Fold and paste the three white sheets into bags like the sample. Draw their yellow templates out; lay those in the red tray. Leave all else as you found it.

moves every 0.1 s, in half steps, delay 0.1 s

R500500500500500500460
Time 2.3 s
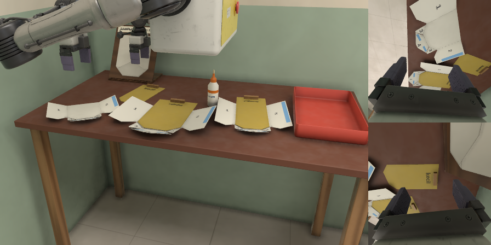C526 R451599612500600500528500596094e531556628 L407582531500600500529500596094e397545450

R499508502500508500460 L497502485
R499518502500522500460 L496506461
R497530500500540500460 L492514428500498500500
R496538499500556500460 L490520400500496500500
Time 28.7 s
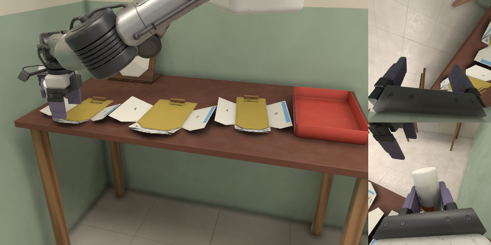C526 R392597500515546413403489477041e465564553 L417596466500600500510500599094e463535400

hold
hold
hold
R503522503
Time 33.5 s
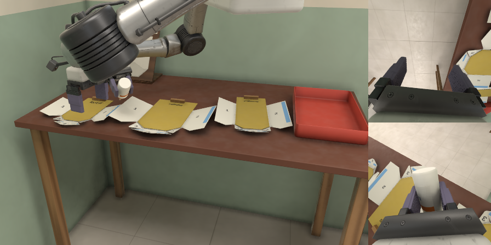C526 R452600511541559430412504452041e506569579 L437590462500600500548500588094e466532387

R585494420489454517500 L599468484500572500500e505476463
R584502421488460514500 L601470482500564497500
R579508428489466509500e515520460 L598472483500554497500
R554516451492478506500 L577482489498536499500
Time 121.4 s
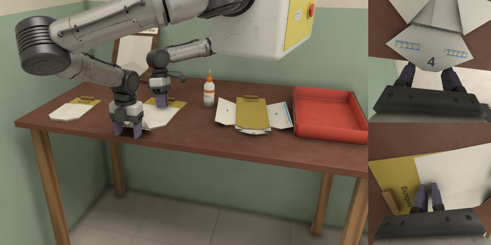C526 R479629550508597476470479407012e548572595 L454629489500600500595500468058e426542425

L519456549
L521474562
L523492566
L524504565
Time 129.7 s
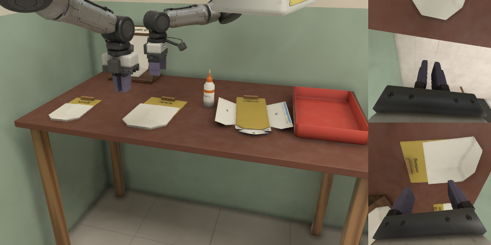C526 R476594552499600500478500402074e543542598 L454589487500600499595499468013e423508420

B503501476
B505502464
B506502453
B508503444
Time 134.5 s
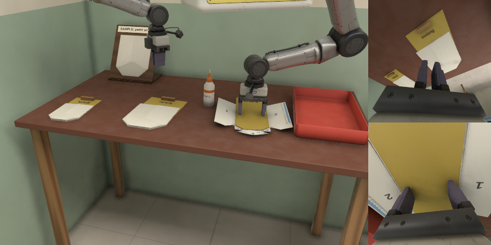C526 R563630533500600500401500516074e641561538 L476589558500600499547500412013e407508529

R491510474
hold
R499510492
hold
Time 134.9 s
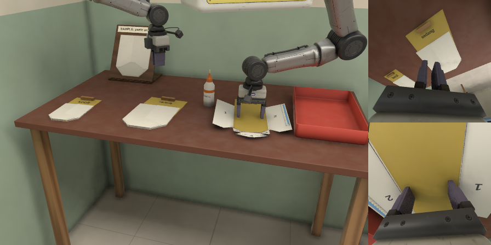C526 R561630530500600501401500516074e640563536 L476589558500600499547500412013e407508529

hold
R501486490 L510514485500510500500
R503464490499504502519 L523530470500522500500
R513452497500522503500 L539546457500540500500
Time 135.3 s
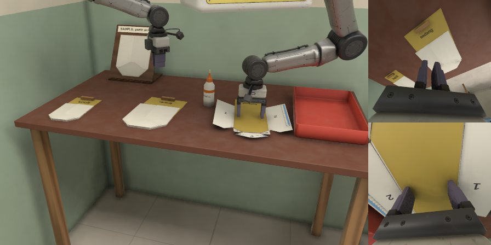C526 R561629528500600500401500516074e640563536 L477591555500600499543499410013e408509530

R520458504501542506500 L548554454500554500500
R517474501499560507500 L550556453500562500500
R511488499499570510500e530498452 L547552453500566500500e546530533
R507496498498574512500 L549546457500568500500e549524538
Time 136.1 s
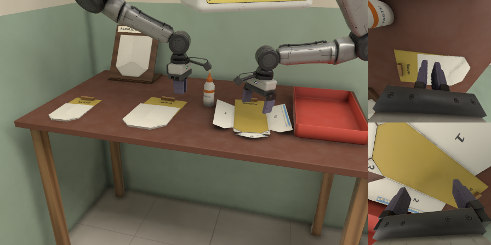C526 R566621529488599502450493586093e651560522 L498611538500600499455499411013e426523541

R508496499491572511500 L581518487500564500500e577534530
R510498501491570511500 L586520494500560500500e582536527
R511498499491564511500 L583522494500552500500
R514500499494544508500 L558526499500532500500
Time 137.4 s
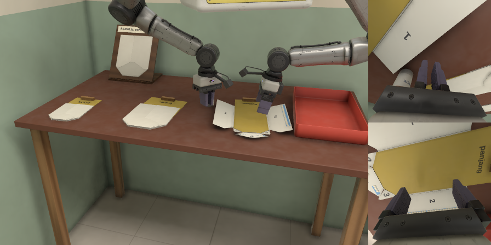C526 R571622528479598503516500599093e657557508 L521622536500600500414500448013e451535549

R501540496 L500546497e499540470
R501520498 L508528499
R500512500 L516506500500498500500
L523472498500490500500
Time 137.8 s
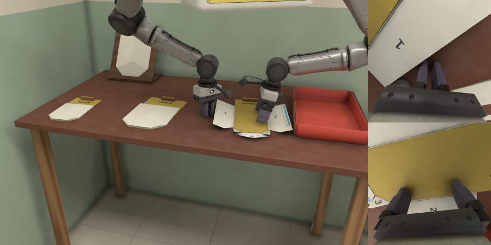C526 R571630528479598503516500599093e655559506 L522631535500600500414500449013e452543544

L528446495500478500540
L541440495500458500540
L549450494500440500540
L560464490500430500540
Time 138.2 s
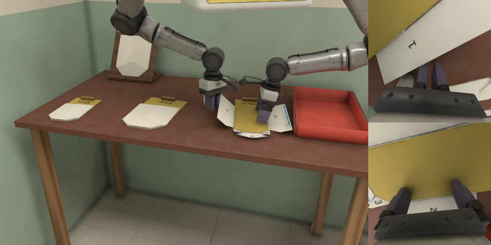C526 R571630528480598503516500599093e655559506 L526624535500600500421500439013e453543544

L570482488498428499540
L574508486495428491540
L571532486494432482500
L559548489493456474500
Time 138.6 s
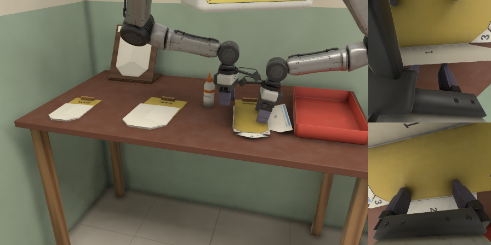C526 R571630528480598503516500599093e655559506 L542618532503600499466500406047e461553539

L549548491496484471500
L527536496498498480500
L510520498499502492500
L500516500
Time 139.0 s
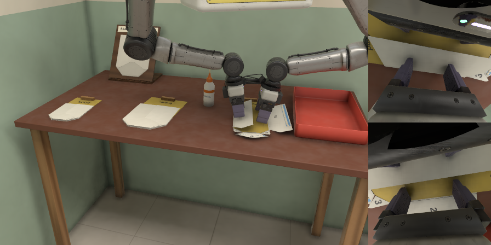C526 R571630528480598503516500599093e655559506 L552628531520598497485500401069e463561530

R503506500500500500500 L497518500e503500503
R508472499498500493500
R521436497497500485500 L494512501
R560434490496500476500 L483512502
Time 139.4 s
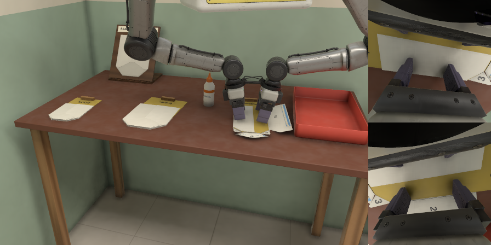C526 R571628527482598503516500599093e656559507 L552629531521598497485500401069e464561530

R597462484496500471500 L468512504
R588490485495500478500 L455510507
R555506491 L450512507500500500460
R521510497500500497500 L448512506500500500460
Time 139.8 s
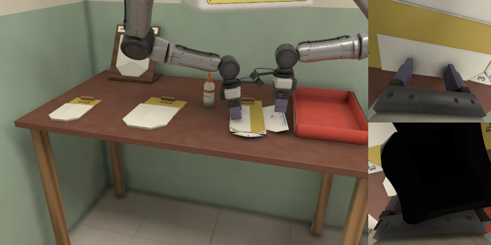C526 R585619525498600500516500599093e664550509 L549629531521598497484500401069e460560530

L455512504500500503460
L472512503
L483512502
R498500499 L492512501500500500460
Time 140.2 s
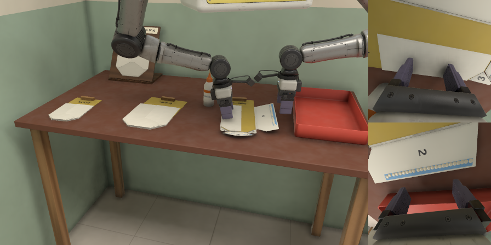C526 R590620525500600500516500599093e666548509 L541629532521598497484500401064e454558530

L493512499500500500460
L496512499500500500467
hold
hold
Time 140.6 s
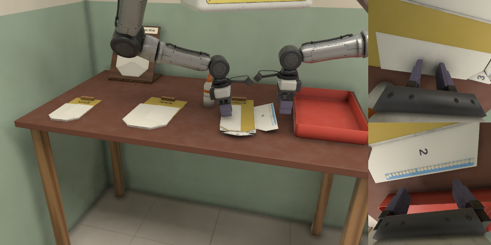C526 R590620525500600500516500599093e666548509 L540629533521598497484500401028e453558530

hold
hold
R502522501
R503544503
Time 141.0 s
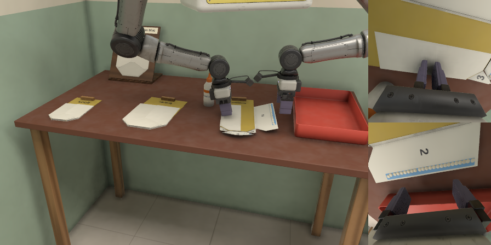C526 R590620525500600500516500599093e666548509 L540629532521598497484500401014e453558530

R503552503500498500500
R499544502
R492526501
R485504503
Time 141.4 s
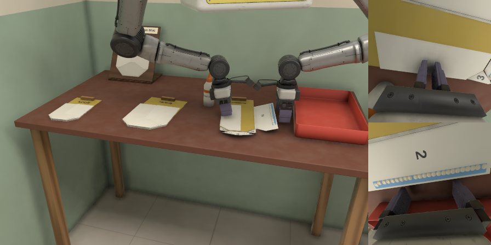C526 R590629525500600500515500599093e663551508 L540629533521598497484500401014e453558530

R479472503
R472446503
R462442505
R452452507
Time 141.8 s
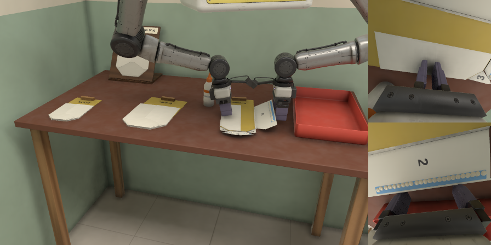C526 R586625526500600500515500599093e661553508 L540629533521598497484500401014e453558530

R443468509
R434482510500500503500
R431508510501500511500
R435534509502500520500
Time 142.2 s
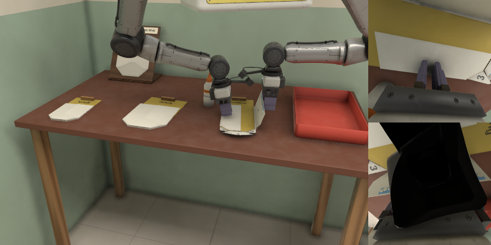C526 R574617528500600500515500599093e653560510 L540629533521598497484500401014e453558530

R444548508504500527500
R454548506505500528500
R475542502503500518500
R492532501501500508460 L497506497500498500509
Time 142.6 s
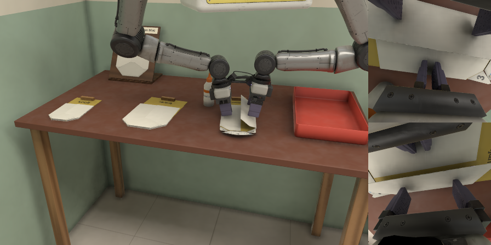C526 R563625529485599502516500599093e648565508 L540629533521598497485500401014e453558530

R500520500500500503460 L490480487500490503500
R501512498500500500460 L483454470498478506500
L471456444497460510500
R501512498500500500460 L460478420496444515500
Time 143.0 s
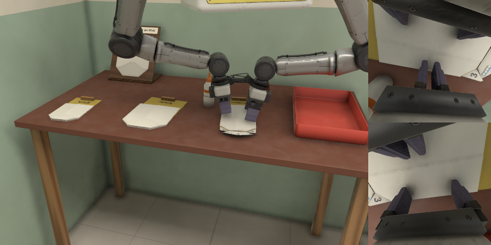C526 R561629530479598503516500599085e647566507 L539625530519598498492500400017e451559528

R501512498500500500460 L453494403496436517500
R501512498500500500460 L452500405495434519500e477538418
R502512501500500500460 L453502406496438517500e477532418
R501512498500500500464 L455502410496448515500
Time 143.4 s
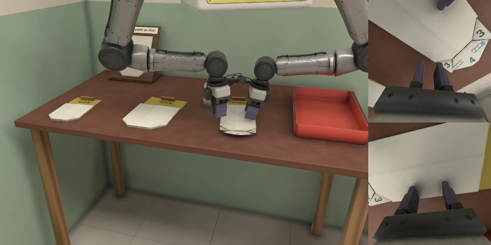C526 R561629530480598503516500599048e647566507 L530622512508600501535498407023e445566513

L466508428498468509500
R501512498 L479512456499486504500
L490510481
hold
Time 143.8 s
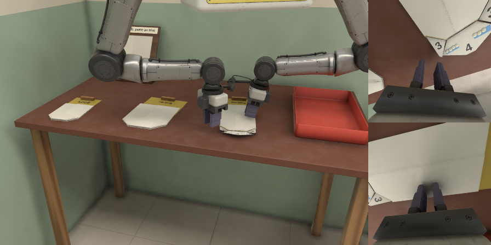C526 R561629530480598503516500599017e647566507 L523623498501600500558500419023e441570500

L500500500
hold
hold
hold
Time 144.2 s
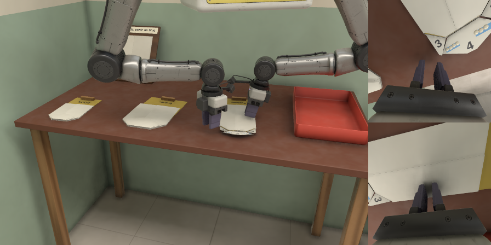C526 R561629530480598503516500599014e647566507 L522624497500600500559500419023e441570499

L499514502
L497528503500498500500
L496534502
L499530502
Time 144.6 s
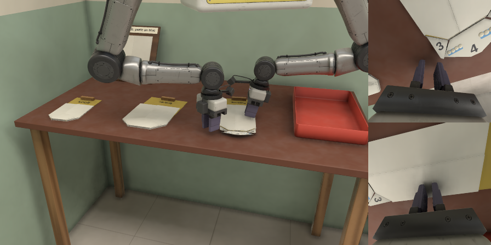C526 R561629530480598503516500599014e647566507 L522627497500600500559500419023e441570499

L505518504
L512504507
L512488510
L514478512
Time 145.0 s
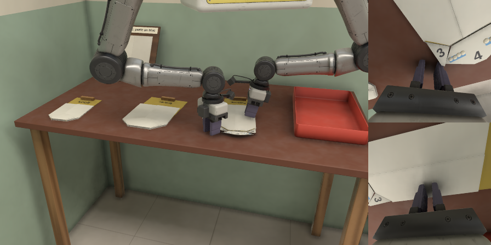C526 R561629530480598503516500599014e647566507 L524630498500600500559500419023e442571499

L518474515
L526476519e524502525
L532486524502500501500
L534496525
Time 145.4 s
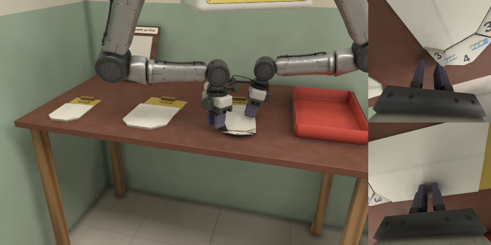C526 R561629530480598503516500599014e647566507 L527626501501600500559500419023e445571502

L535508524
L532518524503500497500
L532518524514500480500
L530510523523500467500
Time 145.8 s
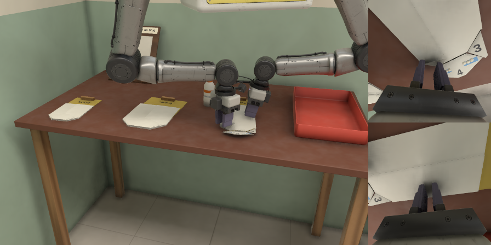C526 R561629530480598503516500599014e647566507 L535628507502600502559500419023e452573505

L518508513519500474500
L507510504509500489477
L501510498
L498512499
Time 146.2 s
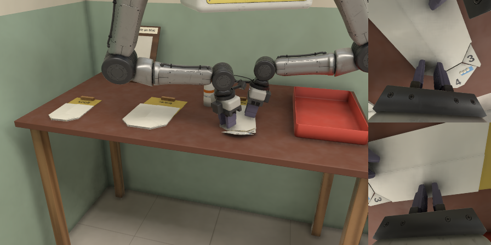C526 R561629530480598503516500599014e647566507 L538629509516598513559500419023e450573503

hold
L497512500500500500500
hold
hold
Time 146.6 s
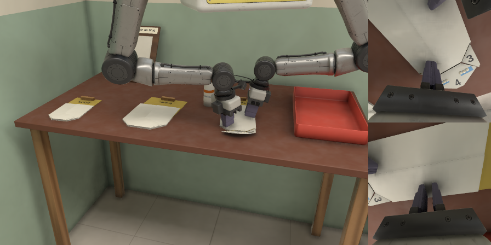C526 R561629530480598503516500599014e647566507 L539629509517598512559500419000e450573503

hold
L497512500501500498523
L497510500504500495500
L498510499505500494500
L498510499504500495500
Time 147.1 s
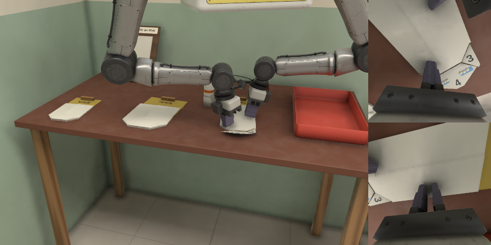C526 R561629530480598503516500599014e647566507 L539629509518598513559500419000e449572502

R503506497500502500509
R504480485498510499500
R506452468495522496500 L494508508
R509454440494540492500 L500486518499502502492
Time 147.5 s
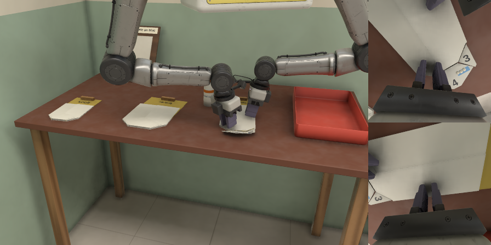C526 R561629529480598503517500599012e647566506 L539629508520597514559499419018e449573502

R513478412493556486500 L510464535496504502500e511486540
R516494396490564484500 L529464558487508503500
R517498395490566484500 L544484578479512503500
R516500399492562485500 L550498593475514505500
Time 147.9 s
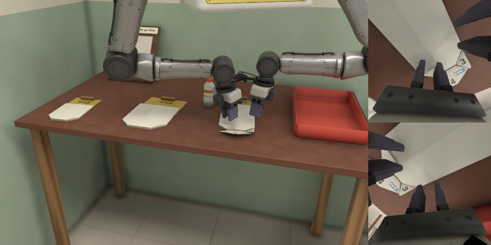C526 R564622512490599503552503585023e646565489 L542624515519598509556497418017e451570509

R514504402493552486500 L550500593475514505500
R510508422495532491500 L548500592475514505500
R507512451498514496500 L548502589476514504500
R504510483 L541514579480512502500
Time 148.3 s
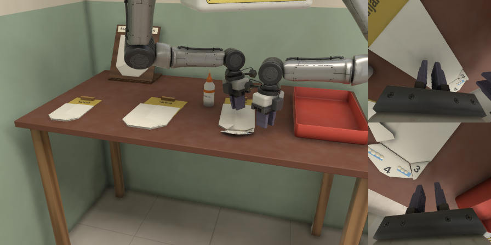C526 R567622492500600500580500561023e643561468 L552623535516598489548483414013e465566524

L531530560486508501500
L514536530493504502500
R498500499 L505530509
L500518500
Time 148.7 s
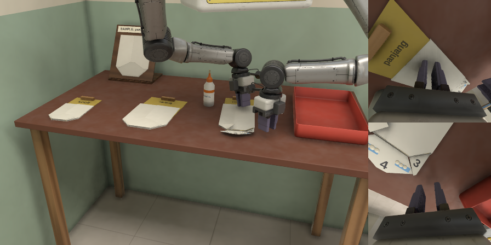C526 R567624490500600500581500559023e643560466 L559628548513597477543474413013e478563531

hold
hold
hold
hold
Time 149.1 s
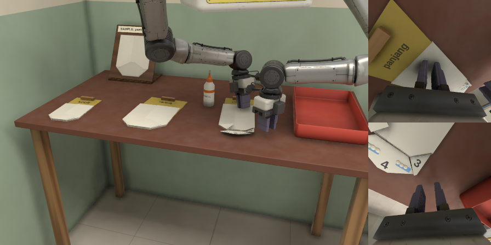C526 R567624490500600500581500559023e643560466 L559629548513597478543474413013e479563530

hold
R500502500500502500500
R496514502500504500500
R492528504499506502500
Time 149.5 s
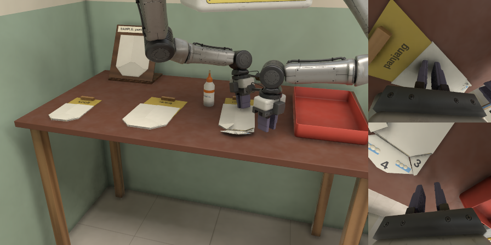C526 R567624490500600500581500559023e643560466 L559629548512597478543474413013e479563530

R495532503500506500500
R497530503
R496518505
R494504510
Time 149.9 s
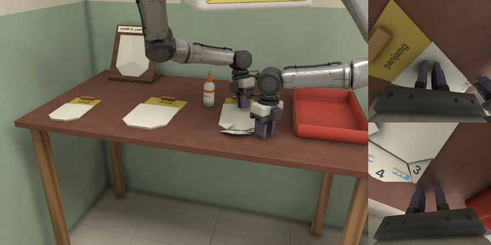C526 R566630491500600500583500556023e641561466 L559629548512597478543474413013e479563530

R491488514
R492478516
R488474521
R481478529
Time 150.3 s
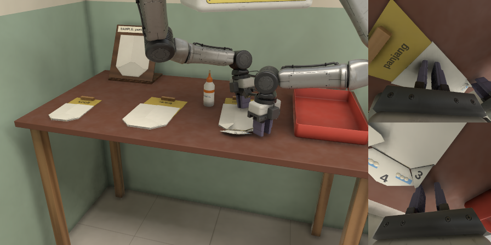C526 R564629492500600500583500556023e639563467 L559629548512597478543474413013e479563530

R478486536
R476498538e477524525
R477510533 L498510496
R479518532503500503500
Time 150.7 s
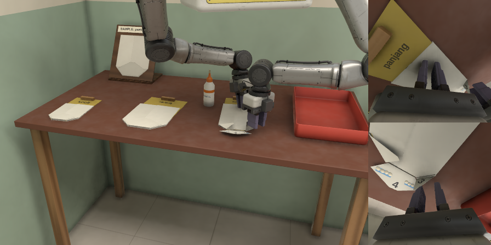C526 R560625499500600500583500556023e635566470 L559629548512597478543475413013e479563530

R477516533520500514500
R477510533533500523500
R487510518526500519500
R495512506511500509477
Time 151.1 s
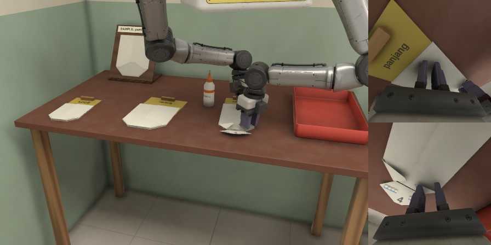C526 R555628507492599512583500556023e634568472 L559629548513597478543475413013e479563530

R500510500
R500512500
hold
hold
